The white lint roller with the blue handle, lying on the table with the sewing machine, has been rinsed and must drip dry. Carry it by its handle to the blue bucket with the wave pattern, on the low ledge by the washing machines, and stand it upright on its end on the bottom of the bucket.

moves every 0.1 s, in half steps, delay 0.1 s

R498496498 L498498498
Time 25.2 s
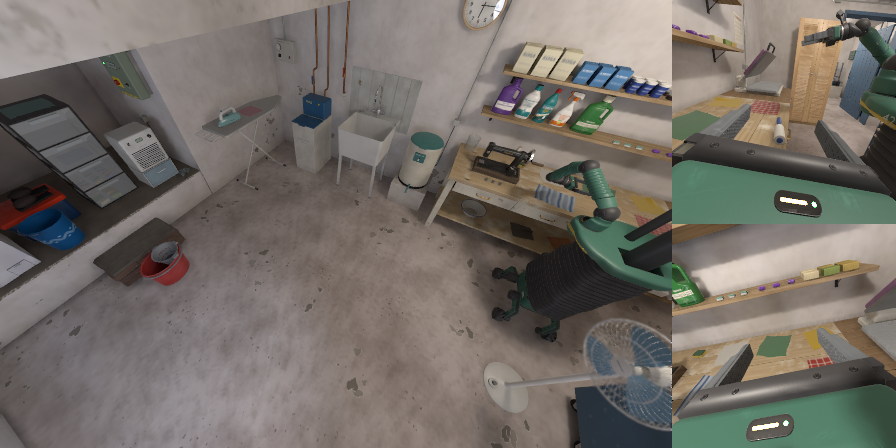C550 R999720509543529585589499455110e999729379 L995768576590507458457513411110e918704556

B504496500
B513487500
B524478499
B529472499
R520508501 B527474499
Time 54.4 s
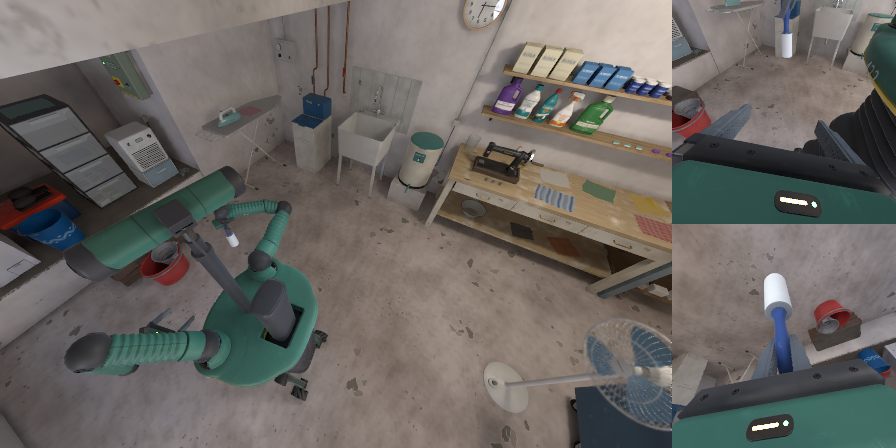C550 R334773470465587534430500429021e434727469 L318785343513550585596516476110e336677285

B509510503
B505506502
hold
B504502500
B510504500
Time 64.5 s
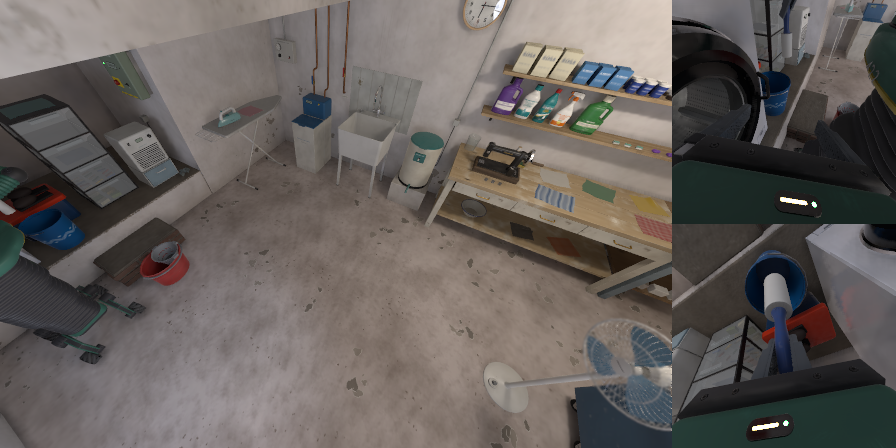C550 R000774530465587535429500430021e028728526 L000786404515551585595516474110e000679344

R500538498e498544500 L502540498e502544502
R500534498e498540500 L500536498e502540502
R502524496e498528500 L502524498e502528500
L502508498
hold
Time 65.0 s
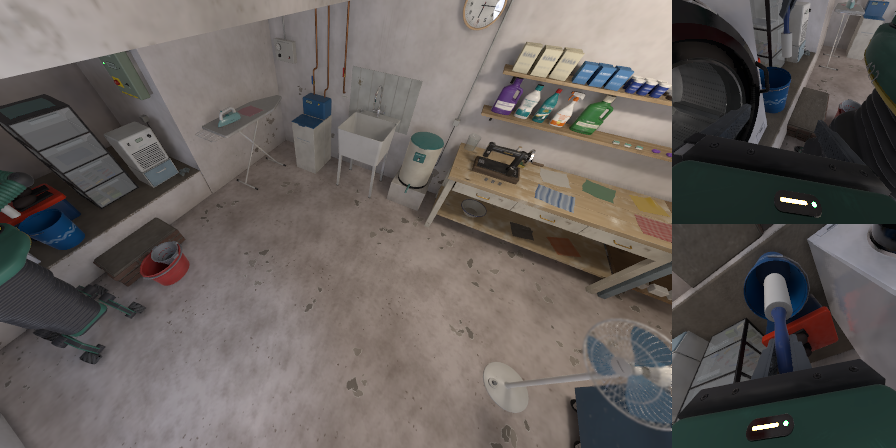C550 R000783530465587535429500430021e028737526 L000795404515551585595516474110e000687344

R502496498
hold
hold
R496504504
R489514511502500502500
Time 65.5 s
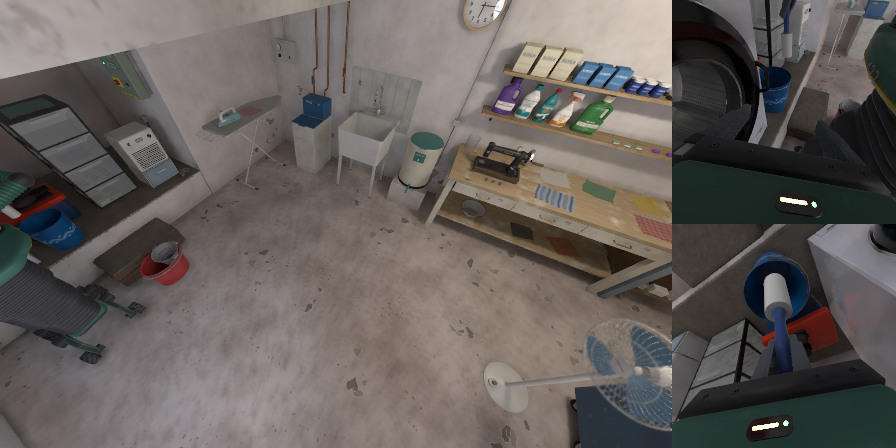C550 R000783531465587535429500430021e027737526 L000795404515551585595516474110e000687344

R480530525504500502500
R469546536506500504500
R463562545506500504500e477542508
R458574549506500504500e473546508
R460580547e471546508
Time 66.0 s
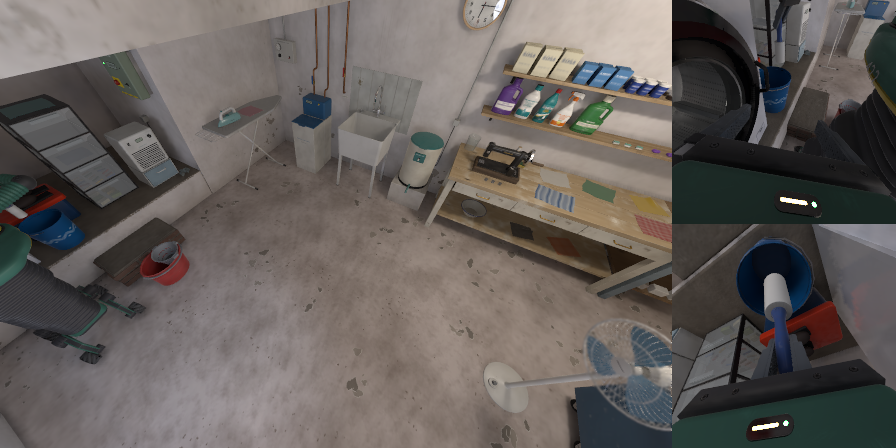C550 R000801543463584539429500430021e023746528 L000795404515551585595516474110e000687344

R463584541504500502500e470550504
R465588540e468552504 Le494498498
R465592538e464550501
R465592536e462552499
R467588538e462550495
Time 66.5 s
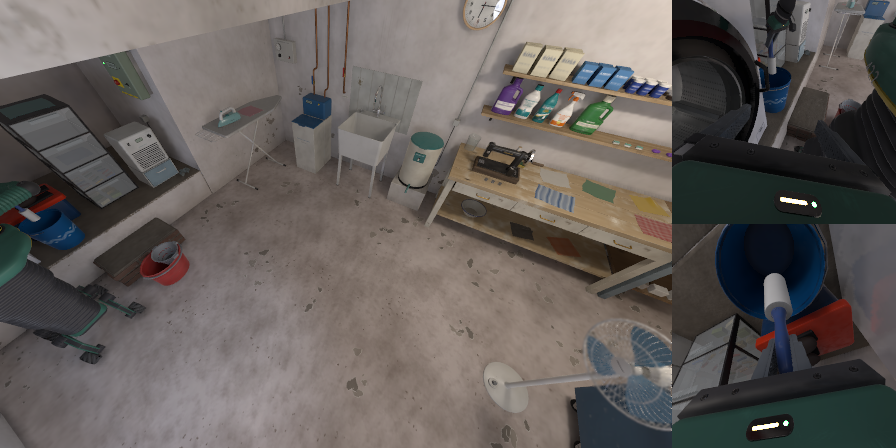C550 R000826554462584539429501430021e014759529 L000795404515551585595516474110e000687344

R467592536e458550493
R470594532e459548491
R476594526e463552487
R483596519e467554484
R491600507e471554480
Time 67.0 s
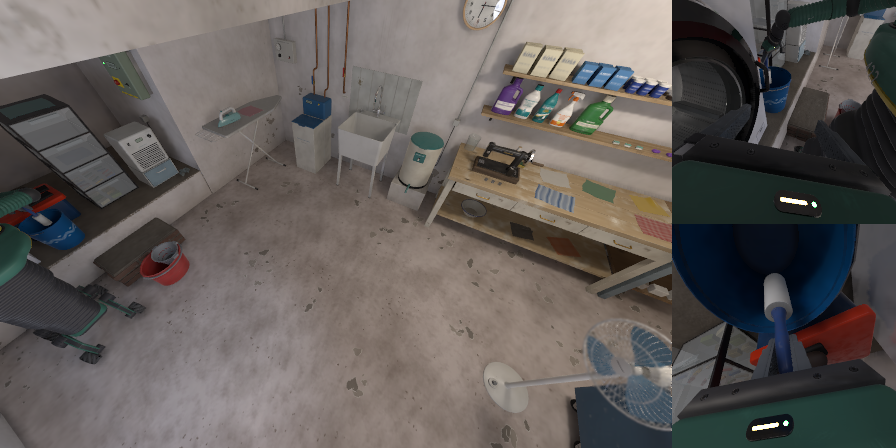C550 R000850562462584539429501430021e004773526 L000795404515551585595516474110e000687344

R498604502e476556476
R500604498e474556474
R500602496e472552472
R502594496e470546472
R502582496e470540472
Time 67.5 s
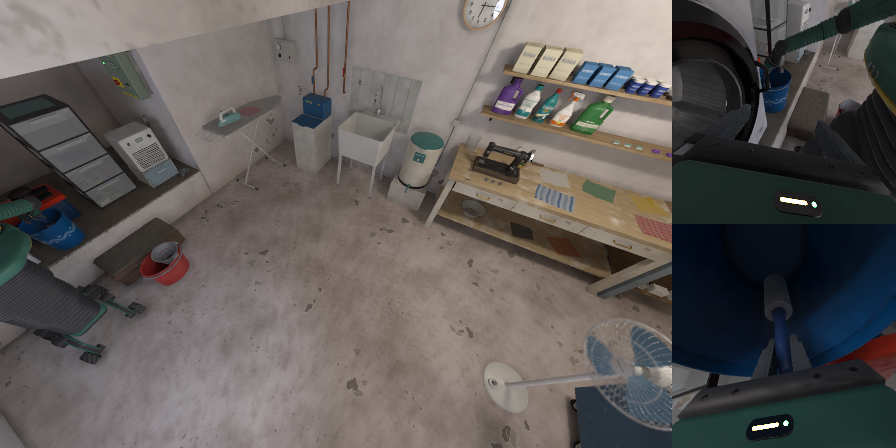C550 R000880562462584540429501430021e000787519 L000795404515551585595516474110e000687344

R502562496e474532476
R502542498
R502524498
R502510498
hold
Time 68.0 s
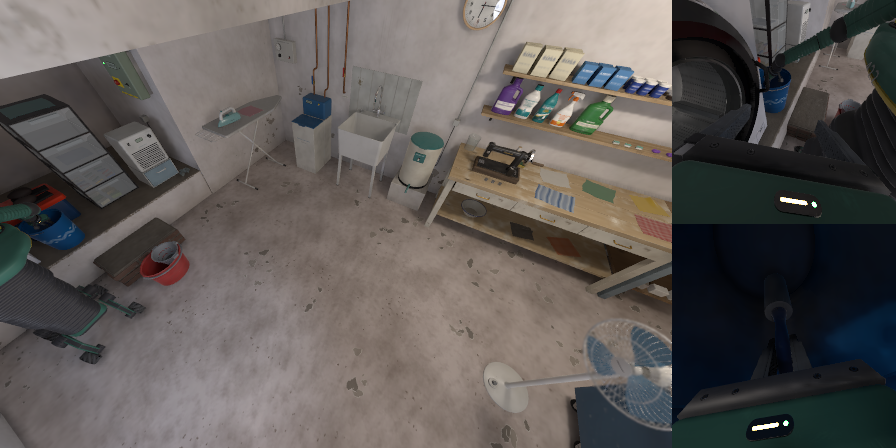C550 R000890562462583540429501430021e000792515 L000795404515551585595516474110e000687344

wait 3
R500496498
R500500498
R502504498
R502506498
R500506498
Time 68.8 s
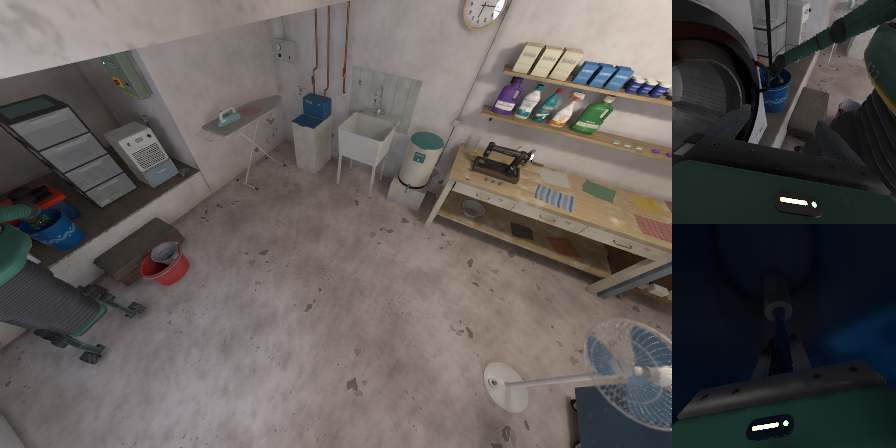C550 R000891562462584540429501430021e000792514 L000795404515551585595516474110e000687344

R500506498
R502506498
R502506498
R502504500
R500506498
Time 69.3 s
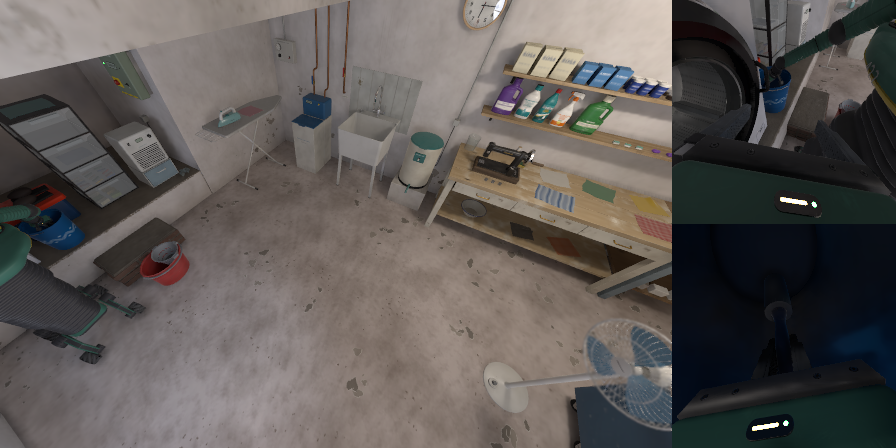C550 R000893562462583540429501430021e000793513 L000795404515551585595516474110e000687344

R500510498
R500496498
hold
hold
hold
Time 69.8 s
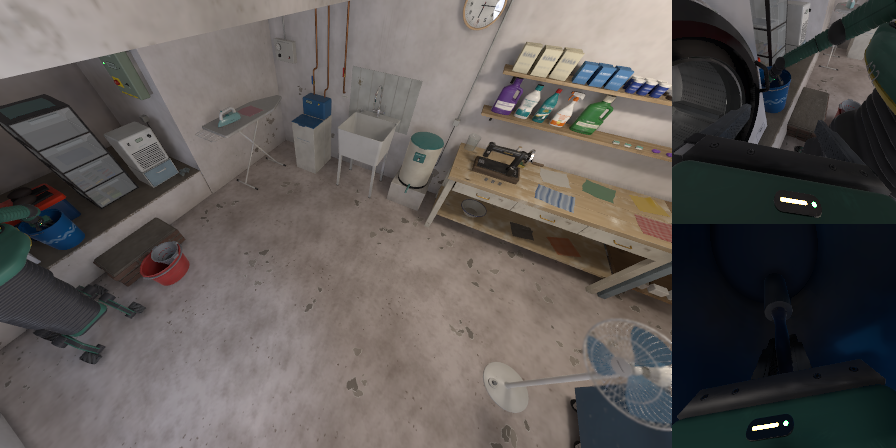C550 R000893562462584540429501430021e000793513 L000795404515551585595516474110e000687344

hold
hold
R500496498500500500540
R500496498500500500540
R502496498500500500540
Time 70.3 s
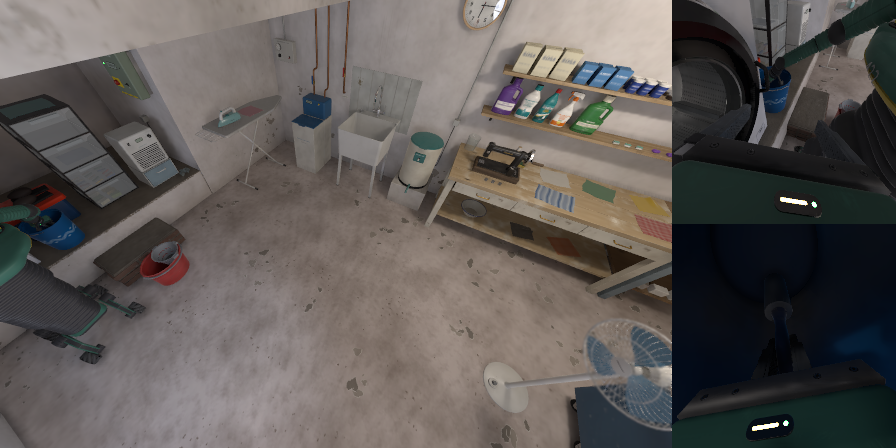C550 R000894562462583540429501430039e000793513 L000795404515551585595516474110e000687344

R502496500
hold
hold
hold
hold
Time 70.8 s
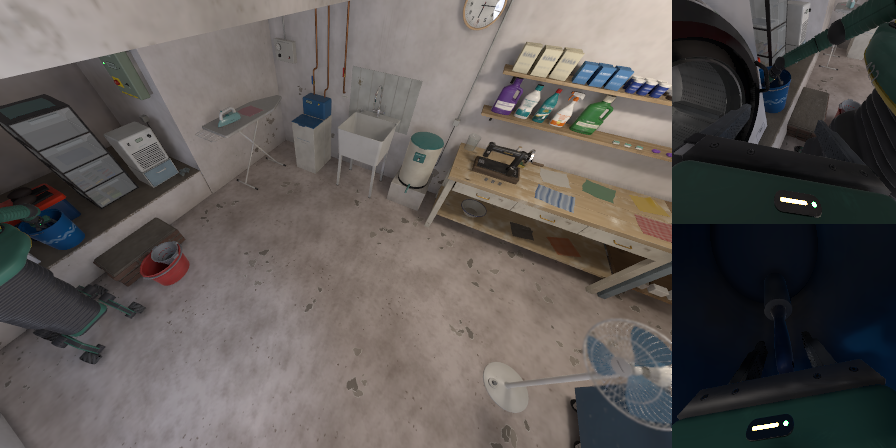C550 R000894562462584540429501430064e000793513 L000795404515551585595516474110e000687344

hold
hold
R500492498
R502482496
R504466496
R504446496
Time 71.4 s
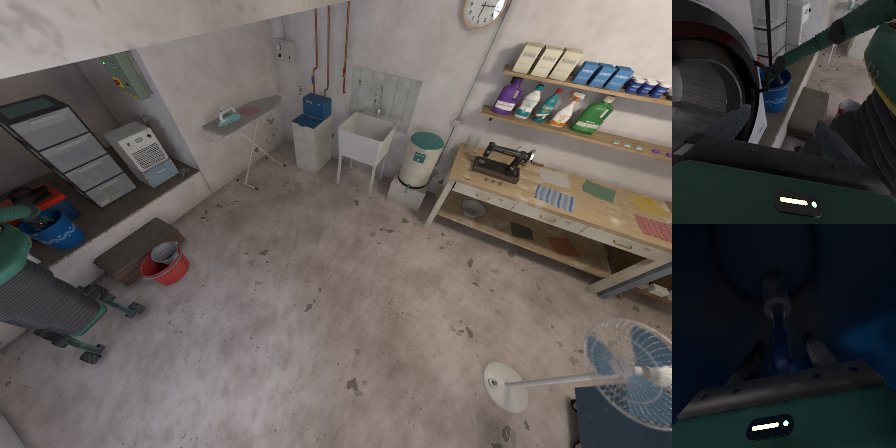C550 R000889562462583540429501430065e000791515 L000795404515551585595516474110e000687344

R507430492500500500507e534474523
R513418489e544472525
R517412483500500500518e546466525
R522410476e548462524
R526408472500500500513e549460522
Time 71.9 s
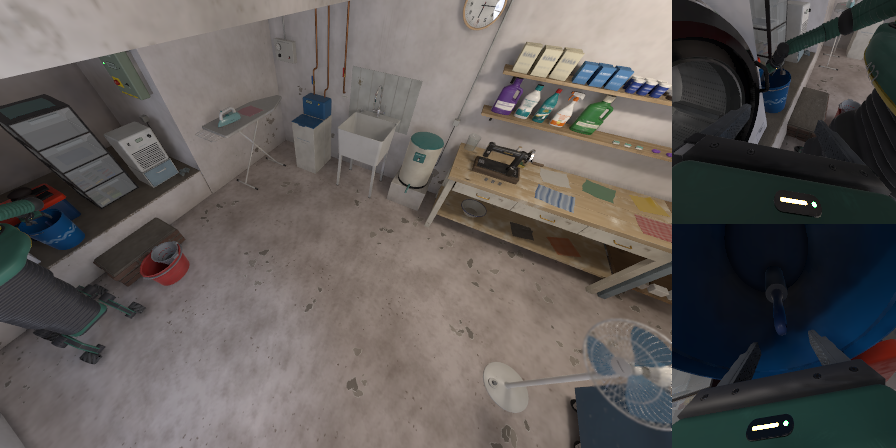C550 R000869558462583540429501430083e004783522 L000795404515551585595516474110e000687344

R530408470e547460519
R528410470500500500511e541456517
R526414470e535460513
R522426474498500500503e527464510
R515448483e520478505
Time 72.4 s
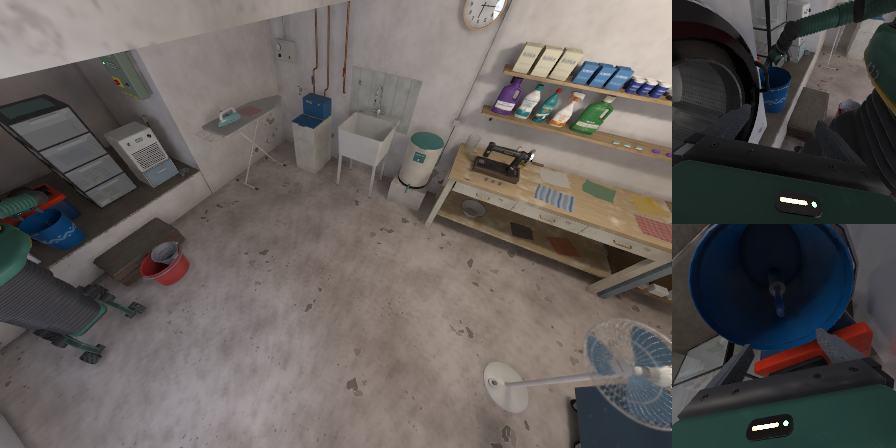C550 R000847550462583540429501430110e016772525 L000795404515551585595516474110e000687344

R509470491
R504486494
hold
hold
hold
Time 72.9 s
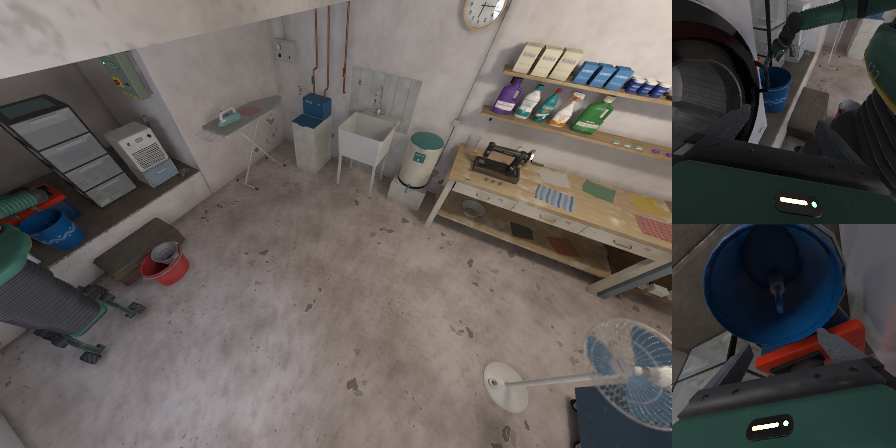C550 R000844549462583540429500430110e017771526 L000795404515551585595516474110e000687344

hold
hold
hold
hold
hold
